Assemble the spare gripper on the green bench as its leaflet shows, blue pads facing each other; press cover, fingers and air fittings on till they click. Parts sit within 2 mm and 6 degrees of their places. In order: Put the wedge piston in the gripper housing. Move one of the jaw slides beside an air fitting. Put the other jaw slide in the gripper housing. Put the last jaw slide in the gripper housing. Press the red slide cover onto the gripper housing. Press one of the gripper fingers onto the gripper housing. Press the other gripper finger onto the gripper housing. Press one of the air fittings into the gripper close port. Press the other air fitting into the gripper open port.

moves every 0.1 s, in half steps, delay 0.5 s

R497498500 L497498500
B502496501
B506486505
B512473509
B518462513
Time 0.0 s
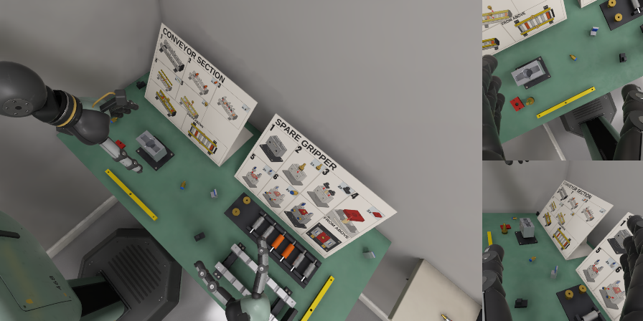C568 R509651255469506595590471532126t500425645i523574647m500574647r477574647e480686146 L450637317541590515529503404126t500576645i523426647m500426647r477426647e360571350

B523453515
B525448517
B525448518
B523452517
L489498500 B520458514
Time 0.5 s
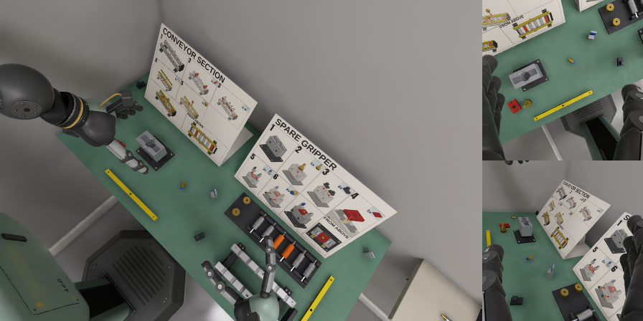C568 R515651254467507594590471533126t500425645i523574647m500574647r477574647e488685145 L455636316541590516531502405126t500576645i523426647m500426647r477426647e364571347

B515468511
B509480507
hold
hold
hold
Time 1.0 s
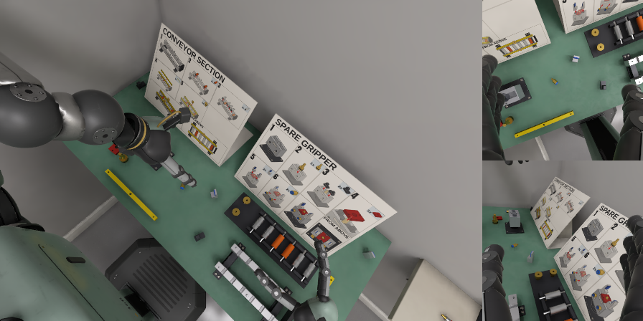C568 R545652252461506592588472539126t500425645i523574647m500574647r477574647e522685141 L480637309539590519537503407126t500576645i523426647m500426647r477426647e385571335

hold
hold
hold
hold
hold
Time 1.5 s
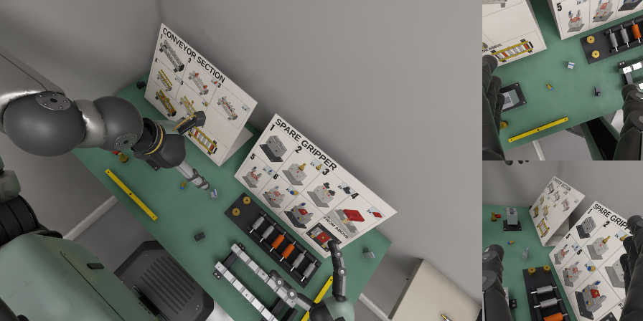C568 R550651252459507591587471541126t500425645i523574647m500574647r477574647e533686140 L484637308539590519539503408126t500576645i523426647m500426647r477426647e392572331

hold
hold
hold
R499492499e501492501 L499492499e501494501
R497482500e501482501 L497482500e501484501
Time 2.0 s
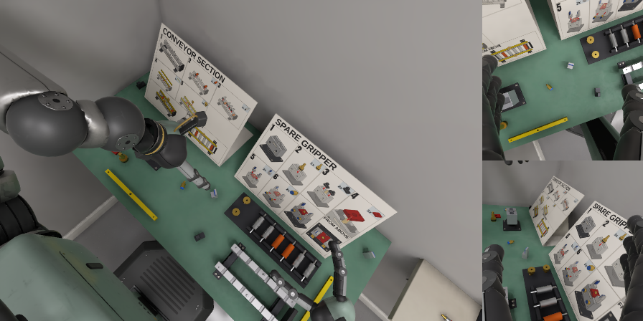C568 R551651251459506591587472541126t500425645i523574647m500574647r477574647e533685140 L485637308539590519539503408126t500576645i523426647m500426647r477426647e393571331

R497470500e500472500 L496472499e501474501
R496462499e501462499 L496464499e501464501
R496452499e503456500 L497454500e501458499
R497446500e507456504 L497446500e500454497
R497448500e506456503 L497448500e500456497
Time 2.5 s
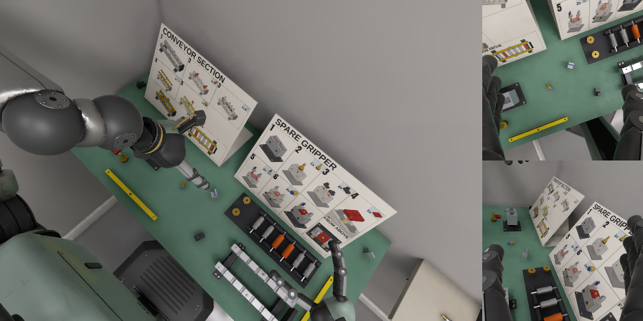C568 R551650252459506591587472541126t500425645i523574647m500574647r477574647e533685140 L485635308539590519539503408126t500576645i523426647m500426647r477426647e393571331

R497456500e503458500 L497456500e500460500
R496462499e500460500 L496462499e501462501
R496460499e500460500 L496460499e501462501
R497456500e501460501 L496458499e501460501
R497456500e501458501 L497456500e500458500
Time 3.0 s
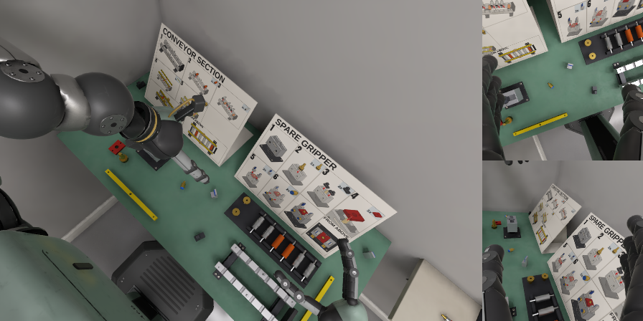C568 R551638252460506591587471541126t500425645i523574647m500574647r477574647e534675141 L485623308539590520539503408126t500576645i523426647m500426647r477426647e392561331

R497460500e500458500 L497460500e501460501
R496460499e500458500 L496460499e501460501
R496458499e500458500 L496458499e501460501
R496456499e501458501 L497458500e501460501
R497456500e503458500 L497458500e500460500
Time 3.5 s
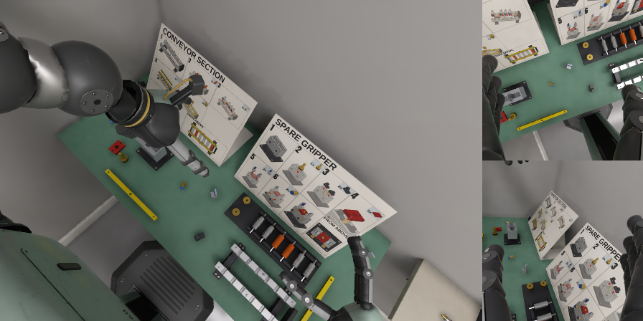C568 R551627252459506591587471541126t500425645i523574647m500574647r477574647e534664141 L485612308539590519539503408126t500576645i523426647m500426647r477426647e392549331

R497458500e503460500 L496458499e500460500
R497460500e501460501 L496458499e501460501
R496458499e501458501 L496460499e501460501
R496458499e500458500 L497460500e501460501
R496460499e500460500 L497462500e501462501
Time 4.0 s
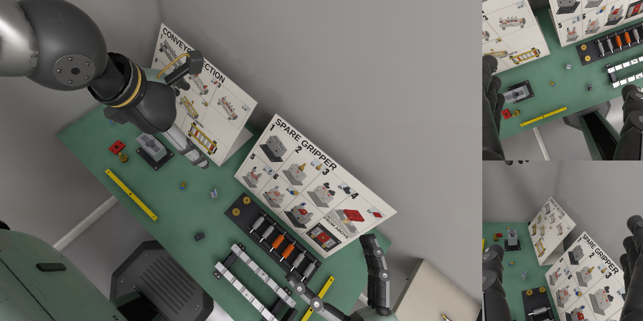C568 R551615251459506591587472541126t500425645i523574647m500574647r477574647e534652141 L485601308539590519539503408126t500576645i523426647m500426647r477426647e392538331

R497466500e499460499 L497466500e503462503
R497478500e496468499 L496478499e504472504
R497488500 L496488499e503486503
hold
hold
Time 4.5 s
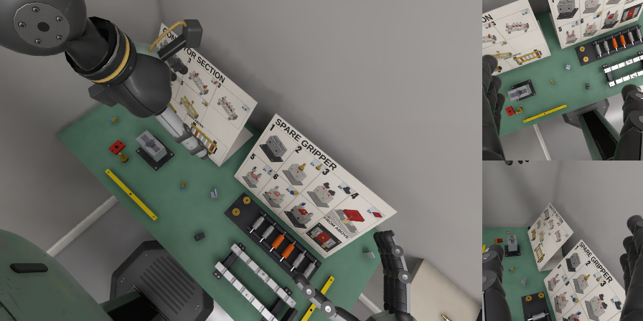C568 R551604251459506591587472541126t500425645i523574647m500574647r477574647e534641140 L485590308539590519539503408126t500576645i523426647m500426647r477426647e392527331

hold
R496496499
hold
Li500497499r500497499
Li500489495r500489495
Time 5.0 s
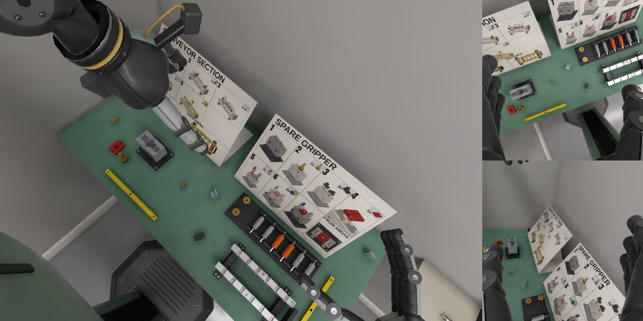C568 R551601252459506591587472541126t500425645i523574647m500574647r477574647e533635140 L485586308539590519539503408126t500576645i523426647m500426647r477426647e393521331

Li500480489r500480489
Li500481488r500481488
Li500484489r500484489
Li500489492r500489492
Li500494496r500494496
Li500495496r500495496
hold
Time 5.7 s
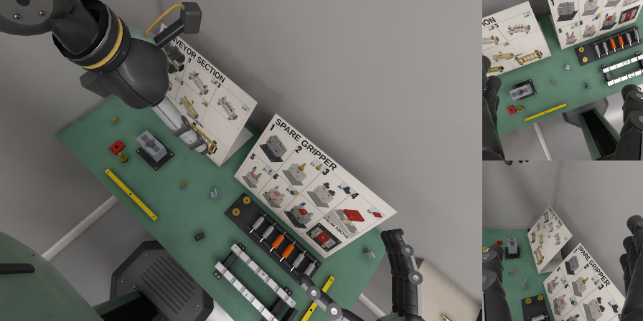C568 R551601252459506591587472541126t500425645i523574647m500574647r477574647e533635140 L485586308539590519539503408126t500576645i523413640m500426647r477413640e393521331

hold
L499500499
L499502496497498500500
L500502494496496499500
L503504491494496497500
L505506489491496497500e512516514
L505508486489496497500e514520517
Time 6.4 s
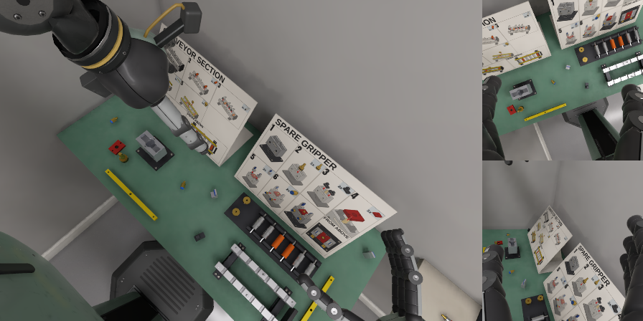C568 R551601252459506591587472541126t500425645i523574647m500574647r477574647e533635140 L485586308539590519539503408126t500576645i523398629m500426647r477398629e393521331

L507510484489494497500e514518517
L508510483487492496500e517520517
L510510479484490496500e517524520
L511510477482490496500e517526520
L511512474482488496500e520530519
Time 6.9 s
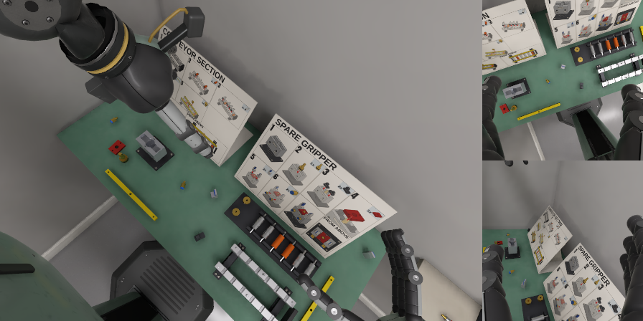C568 R551601251459506591587472541126t500425645i523574647m500574647r477574647e533635140 L487587306540590516542498409126t500576645i523397629m500426647r477397629e395522333

L512512473479486496500e522534521
L514512471476486496500e520538522
L514512471476486496500e522542524
L514512469473484496500e522546524
L512510467469482498500e520548522
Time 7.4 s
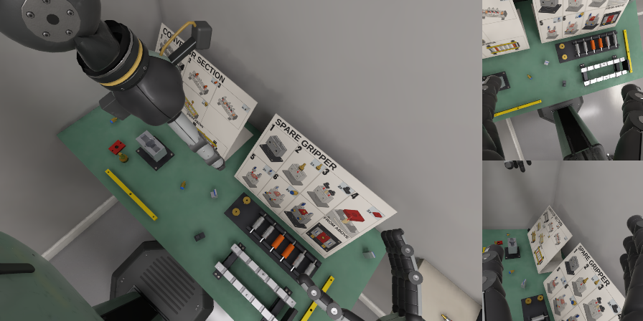C568 R551601251459506591587472541126t500425645i523574647m500574647r477574647e533634140 L490590301541591507548485414126t500576645i523397629m500426647r477397629e399528338

L512510467467480499500e520552522
L514510466467478499500e523558522
L514506466465476499500e522564521
L512504467462476502500e517566520
L514504469460474503500e516568518
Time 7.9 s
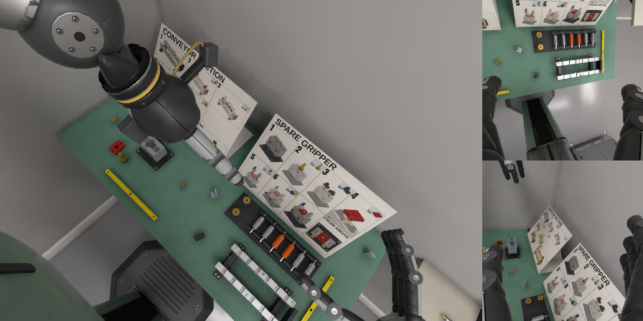C568 R551601252459506591587472541126t500425645i523574647m500574647r477574647e533635140 L495594293544589493559465427126t500576645i523397629m500426647r477397629e405538343

L514502471458472504500e514574514
L514498474456472505500e513578513
L512496476453470508500e510580510
L512496479452468509500e507582507
L512496484451468511500e503588500
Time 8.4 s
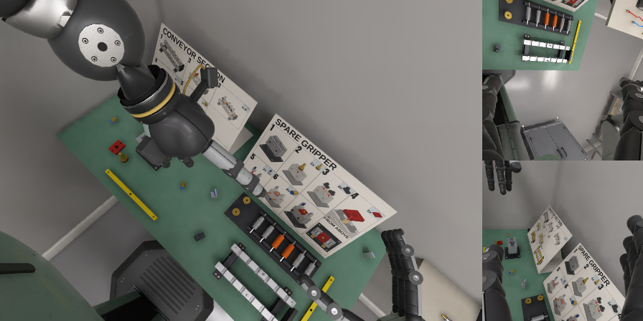C568 R551601252460506591587472541126t500425645i523574647m500574647r477574647e533635140 L500596283548584473572445457126t500576645i523397629m500426647r477397629e411554349

L511494491449468512500e500588497
L511494497447466515500e496588493
L511494503445466516500e491588489
L510496507444466518500e487590485
L510498515442466519500e481590479
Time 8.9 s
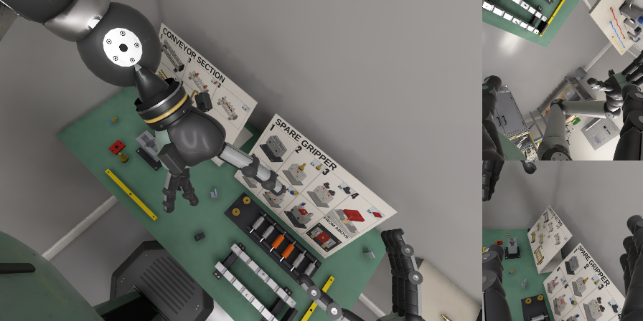C568 R551601252460506591587472541126t500425645i523574647m500574647r477574647e533635140 L505596276553571454582442505126t500576645i523397629m500426647r477397629e414575352

L509502522441464521500e478590473
L506506528441464524500e474586469
L503510534440464525500e473584465
L502516541438464526500e467582460
L499522547438464526500e462578455
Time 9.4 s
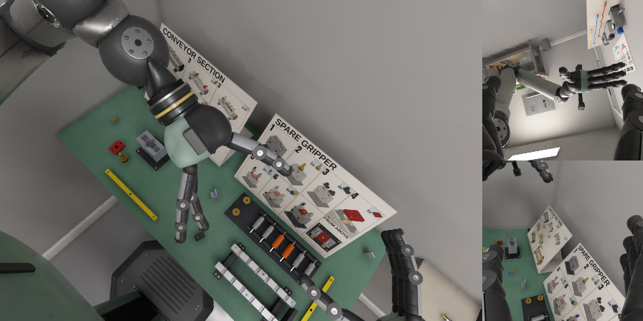C568 R551601252459506591587472541126t500425645i523574647m500574647r477574647e533635140 L509594276561552440579471555126t500576645i523397629m500426647r477397629e413599349

L495526551438464526500e460574453
L492534554437464528500e458570448
L488540555437464528500e455564446
L483546558438466526500e451558441
L477554561438466526500e448552439
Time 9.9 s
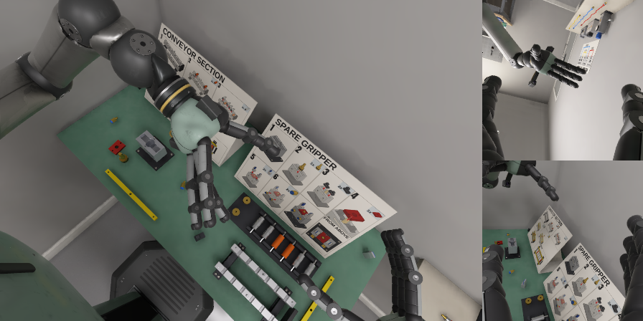C568 R551600252459506591587472541126t500425645i523574647m500574647r477574647e533634140 L512597286573530439551534579126t500576645i523397629m500426647r477397629e403626338

L471560561440464528500e447546437
L466566559440464528500e448540436
L459570557440464525500e447534434
L453574555442464525500e445528433
L447576552442464525500e447520434
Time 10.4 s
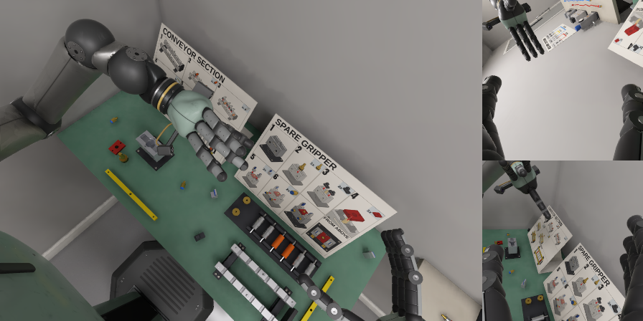C568 R551600252459506591587472541126t500425645i523574647m500574647r477574647e533635140 L510606300585519450516581556126t500576645i523397629m500426647r477397629e393640326

L441578549444466524500e445514436
L436580543447466524500e447510437
L431580539449464523500
L428578534451464522500
L424574530454466519500
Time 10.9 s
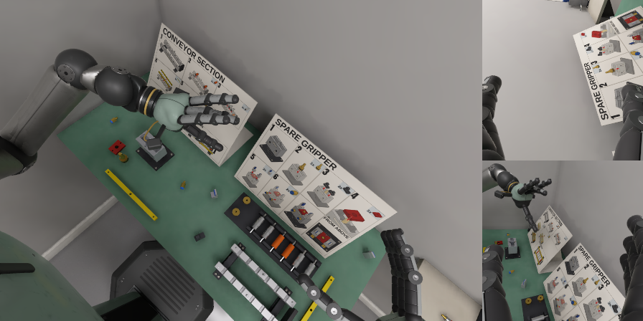C568 R551601252459506591587472541126t500425645i523574647m500574647r477574647e533635140 L500625318594518470482598501126t500576645i523397629m500426647r477397629e378651308

L420574525456466519500
L418570521459466519500
L417564517461468518500
L415562513464468518500
L417556508466468518500e458476457
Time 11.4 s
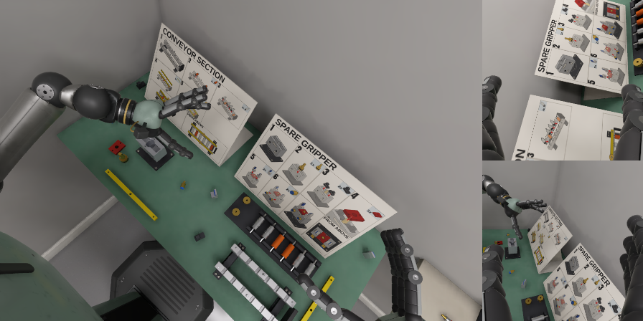C568 R551600252459506591587472541126t500425645i523574647m500574647r477574647e533635140 L481650331595530492472575440126t500576645i523397629m500426647r477397629e360652287

L417550506469470515500e458474460
L418546504472472515500e464476462
L422542503473472513500e470476465
L426536501476474513500e473474468
L432532498480476512500e475476471
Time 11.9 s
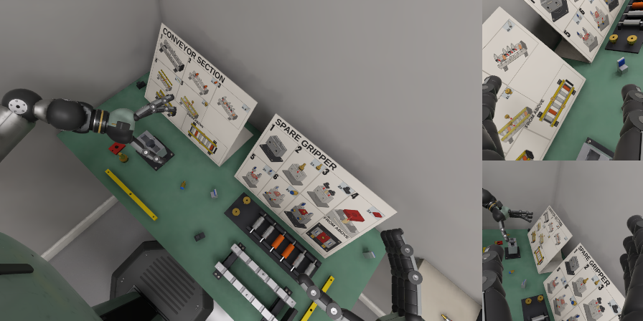C568 R551600252459506591587472541126t500425645i523574647m500574647r477574647e533634140 L458669337589545507486542410126t500576645i523397629m500426647r477397629e348648272

L436528497482478510500e477478472
L439524497483480509500e480478475
L443520495486482509500e481478479
L452516495489484509500
L459512496490486507500
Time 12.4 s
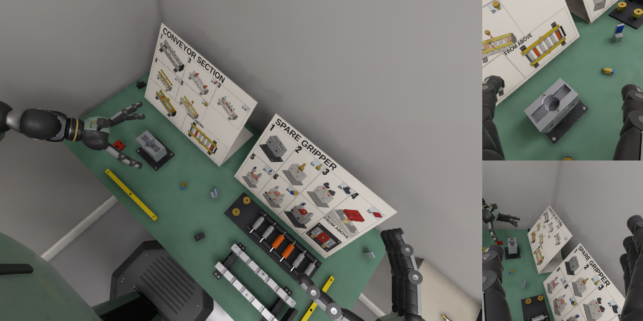C568 R551600252459506591587471541126t500425645i523574647m500574647r477574647e533634140 L438680338580558515506518402126t500576645i523397629m500426647r477397629e341642264

L465510496492488506500
L472508498493492504500
L480506497494494503500e491488497
L487502499
L493500499499498501500
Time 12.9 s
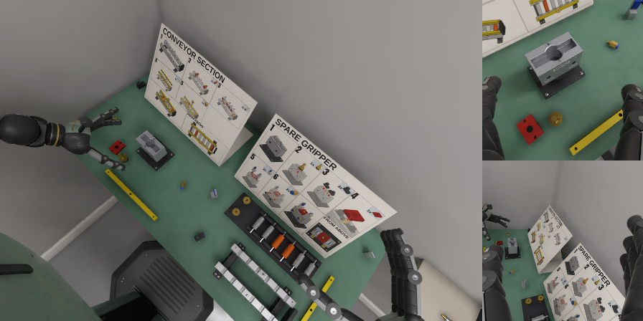C568 R551600252459506591587472541126t500425645i523574647m500574647r477574647e533635140 L422687337572567520523505403126t500576645i523397629m500426647r477397629e336636257

hold
hold
L497508497500494500500t500499500m500502500
L494516494500488503500t500495500m500505500
L494528494499478504500t500492500m500508500
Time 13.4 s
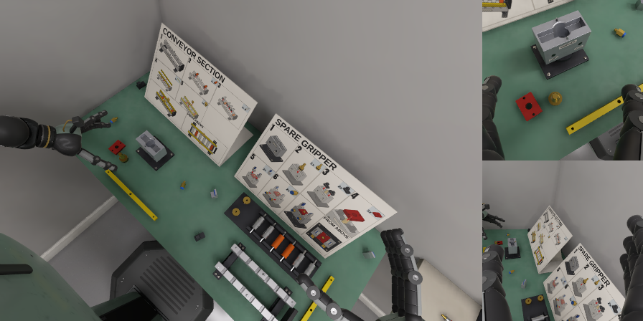C568 R551600252459507591587471541126t500425645i523574647m500574647r477574647e533634140 L415689336568571521530500405126t500576645i523397629m500426647r477397629e334633255

L497538497499468504500t500490500m500510500
L500542500499462504500t500490500m500510500
L504540501500462503500t500491500m500511500
L504538504501464501500t500492500m500511500
L504536504503470500500t500494500m500511500
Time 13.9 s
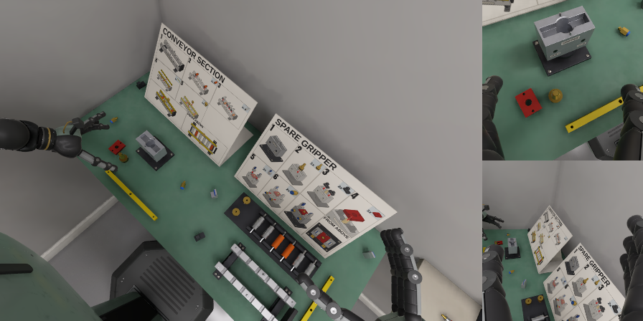C568 R551600252459507591587472541126t500425645i523574647m500574647r477574647e533634140 L414691336566571524535500406126t500574645i523397629m500428647r477397629e335634252

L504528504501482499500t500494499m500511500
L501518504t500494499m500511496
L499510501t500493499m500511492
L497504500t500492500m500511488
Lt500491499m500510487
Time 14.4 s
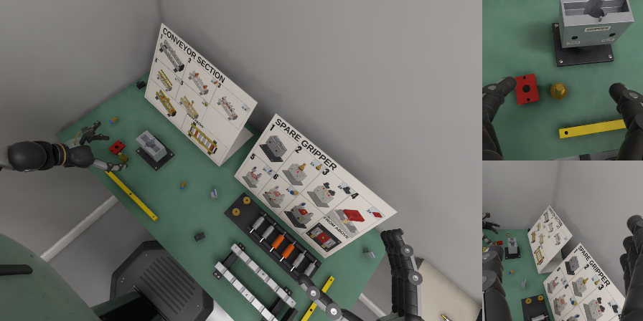C568 R551600251459506591587471541126t500425645i523574647m500574647r477574647e533634140 L415703337551573545565500424096t500560646i523397629m500446647r477397629e351643234

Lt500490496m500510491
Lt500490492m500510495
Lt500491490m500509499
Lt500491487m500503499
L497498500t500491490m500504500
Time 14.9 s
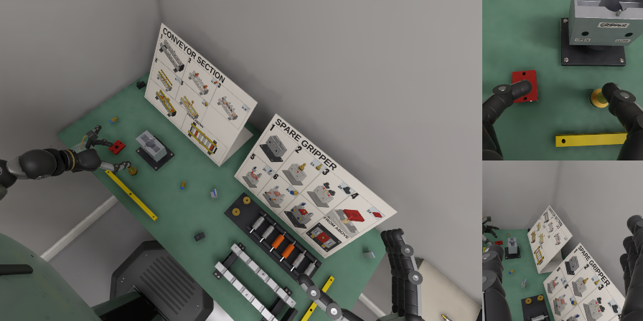C568 R551600252459507591587471541126t500425645i523574647m500574647r477574647e533634140 L415707337549573548569500428073t500552645i523397629m500462640r477397629e354644232

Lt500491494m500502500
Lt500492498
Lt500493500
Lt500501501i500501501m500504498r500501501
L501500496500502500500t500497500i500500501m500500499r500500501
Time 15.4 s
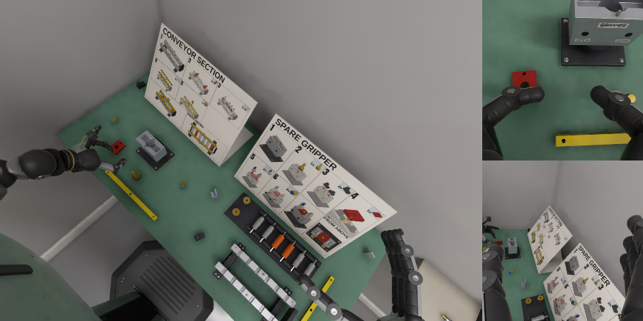C568 R551600251459506591587471541126t500425645i523574647m500574647r477574647e533634140 L415707337549573548569500428043t500535633i523397629m500475631r477397629e354644232

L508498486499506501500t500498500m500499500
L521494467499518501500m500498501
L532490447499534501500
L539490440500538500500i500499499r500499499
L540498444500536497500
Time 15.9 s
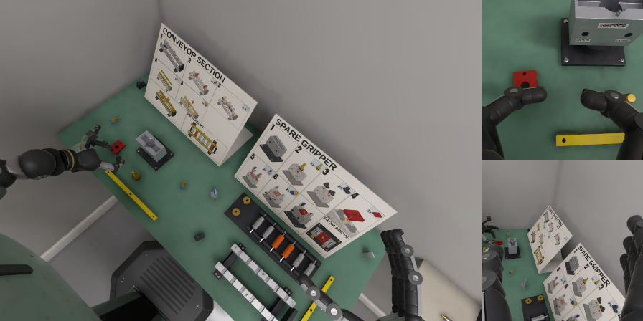C568 R551600251459506591587471541126t500425645i523574647m500574647r477574647e533634140 L415707337549573548569500428032t500527629i523397629m500477631r477397629e354644232

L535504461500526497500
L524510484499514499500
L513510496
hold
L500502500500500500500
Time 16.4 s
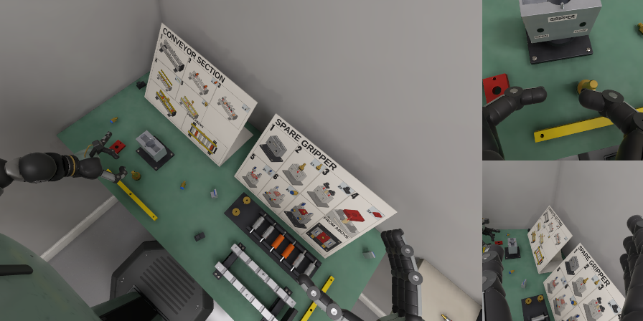C568 R551600251459506591587471541126t500425645i523574647m500574647r477574647e533634140 L422705327557574536553501415031t500525629i523399630m500477631r477399630e349641234

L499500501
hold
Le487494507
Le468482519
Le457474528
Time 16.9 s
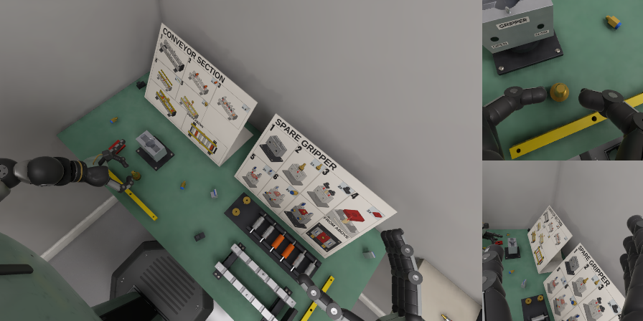C568 R551600252459506591587472541126t500425645i523574647m500574647r477574647e533634140 L428707321562573528541500409031t500525629i523399630m500477631r477399630e348641236

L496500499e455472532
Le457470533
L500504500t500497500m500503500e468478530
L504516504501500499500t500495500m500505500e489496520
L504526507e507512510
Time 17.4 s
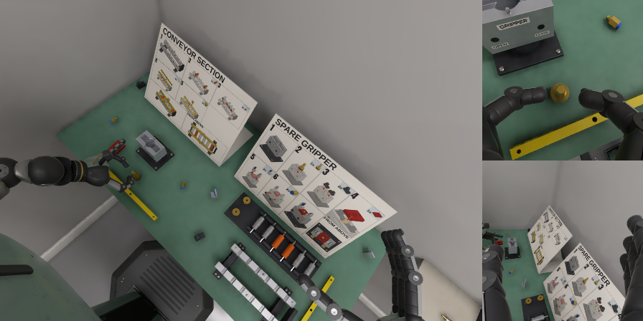C568 R551600251459506591587471541126t500425645i523574647m500574647r477574647e533634140 L428707322562574528541500409031t500525629i523399630m500477631r477399630e345640238

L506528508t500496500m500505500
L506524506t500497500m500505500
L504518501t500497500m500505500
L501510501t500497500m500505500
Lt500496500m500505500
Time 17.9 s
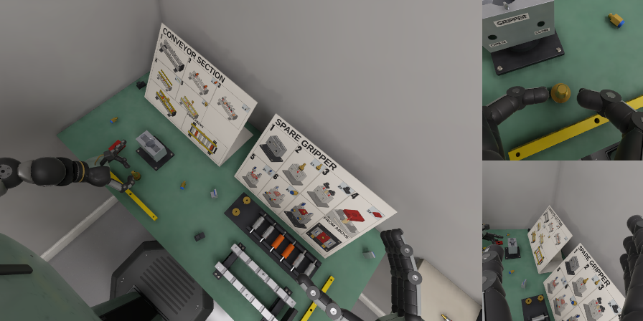C568 R551600252459506591587472541126t500425645i523574647m500574647r477574647e533635140 L429710322562573528541500409025t500523629i523399630m500480631r477399630e336635247

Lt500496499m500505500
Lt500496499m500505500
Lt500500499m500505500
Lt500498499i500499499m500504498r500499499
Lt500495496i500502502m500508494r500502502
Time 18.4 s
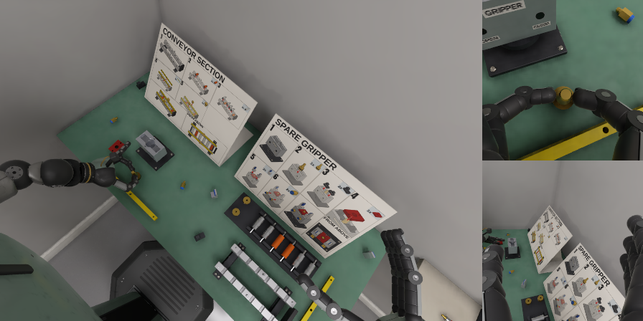C568 R551600252459506591587471541126t500425645i523574647m500574647r477574647e533635140 L430715324562573528541500409014t500518629i523399630m500487631r477399630e339638248

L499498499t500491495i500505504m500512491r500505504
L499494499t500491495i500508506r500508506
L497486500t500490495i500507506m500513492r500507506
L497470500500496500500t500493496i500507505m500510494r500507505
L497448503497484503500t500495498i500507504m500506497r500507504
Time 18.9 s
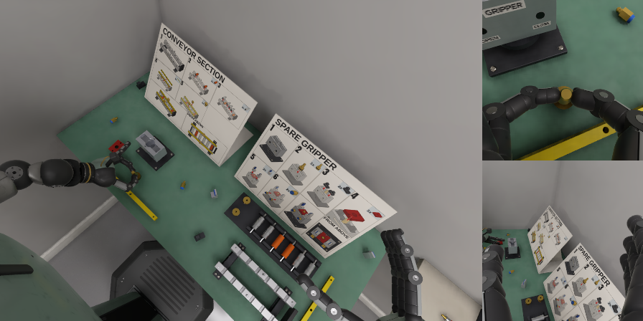C568 R551600252459506591587471541126t500425645i523574647m500574647r477574647e533635140 L430715324562573528541500409008t500517629i523399631m500491631r477399631e339638248

L502428510494470506500i500507504m500507496r500507504
L512410522496452507500t500494497i500506504m500509495r500506504
L519412532497442506500i500507504m500510494r500507504e547530462
L522436535500448503500t500493496m500512493e556538474
L522456538501458501500t500492496i500503501m500513492r500503501e573544471
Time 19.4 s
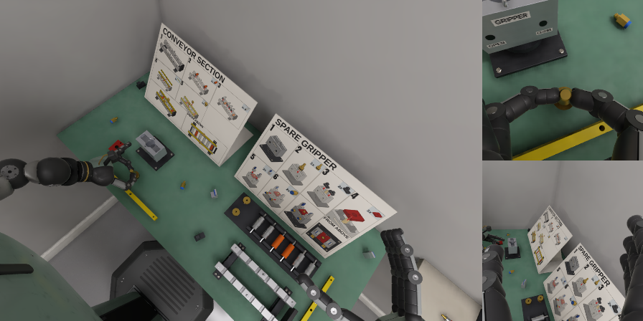C568 R551600252459507591587471541126t500425645i523574647m500574647r477574647e533635140 L430708324560574531546500411007t500516629i523410639m500491631r477410639e338636246

L522464541503462500500t500491495i500502501m500514491r500502501e598550459
L523474542504466499500i500502501r500502501e613550461
L525486538506470497500i500503501r500503501e609548480
L523494536506472497500
L520500536504474499500
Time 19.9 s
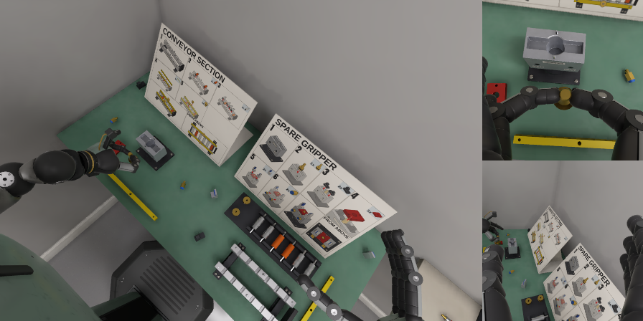C568 R551600251460506591587471541126t500425645i523574647m500574647r477574647e533634140 L434689333538577552580500440007t500516629i523419644m500491631r477419644e351644237

L515508531503482500500
L509516522503490500500
L502512510
L497502503503498500500
hold
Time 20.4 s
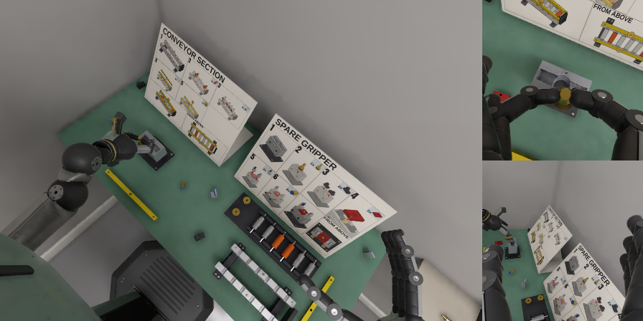C568 R551601251460506591587472541126t500425645i523574647m500574647r477574647e533635140 L440685342525574562593499463007t500515629i523422645m500491631r477422645e374654233

hold
L496506504501498504500
L492510506504498507500
L493508504
L494508500
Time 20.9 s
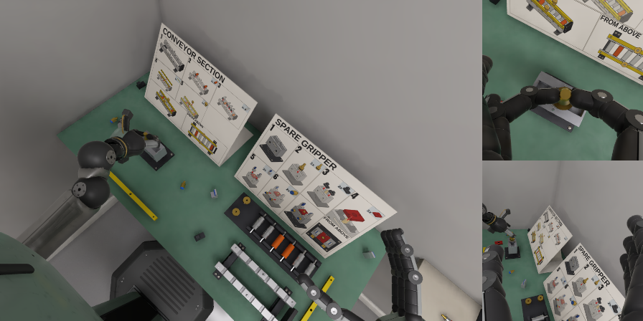C568 R551600252459506591587471541126t500425645i523574647m500574647r477574647e533635140 L443687346521573565595500470007t500515629i523422645m500491631r477422645e384658236

L494510500
L497514500
L497516500
L497518500
L497522500
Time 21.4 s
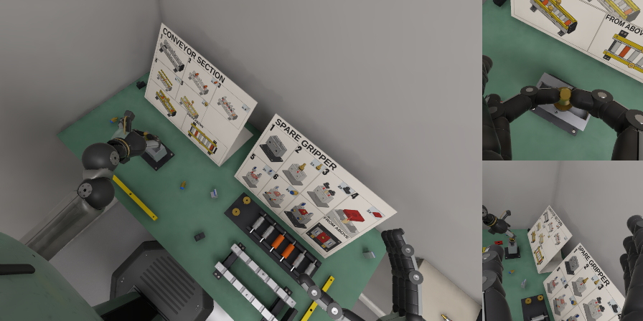C568 R551601252459506591587472541126t500425645i523574647m500574647r477574647e533635140 L442690347518572567596503471007t500515629i523422645m500491631r477422645e385658236

L497526500e486496500
L496526499e484496502
L496524499
L499518499
L499510499
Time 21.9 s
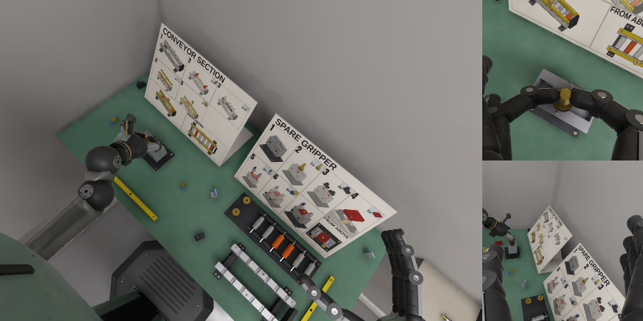C568 R551601252459506591587472541126t500425645i523574647m500574647r477574647e533635140 L442694347518572567596503471007t500515629i523422645m500491631r477422645e383658236

L497504500
hold
hold
hold
hold
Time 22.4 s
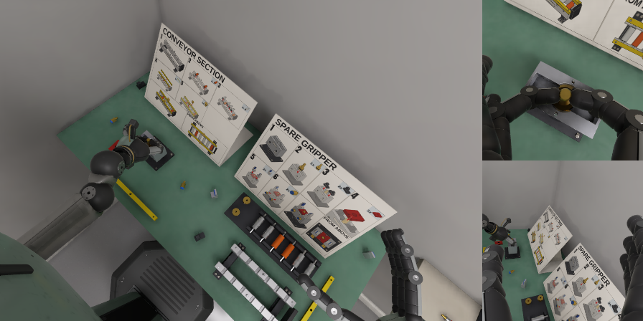C568 R551601252459506591587472541126t500425645i523574647m500574647r477574647e533634140 L442700347518572567596503471007t500515629i523422645m500491631r477422645e381657236

L497502500t500494497m500511493
L497504500t500498499m500504498
Lt500501500m500499500
hold
Lt500501500m500499500
Lt500501500m500499500
Lt500504500m500497500
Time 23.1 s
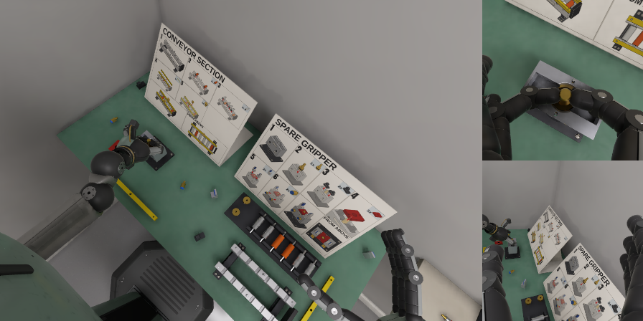C568 R551601251459506591587472541126t500425645i523574647m500574647r477574647e533634140 L442701347518572567596503471007t500515629i523422645m500491631r477422645e381657236

Lt500508499i500492496m500491499r500492496
Lt500507500i500484491r500484491
Lt500503500i500483490m500494500r500483490
Li500485490m500498500r500485490
L497496497t500501501i500489492m500498500r500490492
